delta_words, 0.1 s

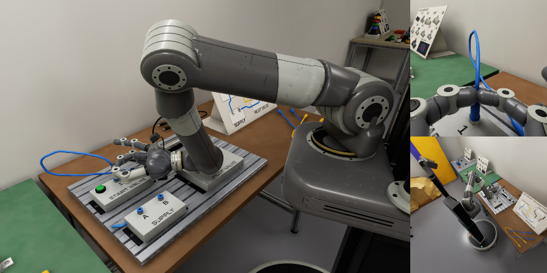R -277 482 662, -100 6 -5, -5 0 100, 0, tips 0 -13 160, 30 94 176, 0 7 161, -30 95 176. Base. Camera 590, 0 50 87, 100 1 0

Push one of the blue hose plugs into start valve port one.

R down 10 near 1 tipright 1 open 1t500517488i500500499m500476483r500500500 B500500500
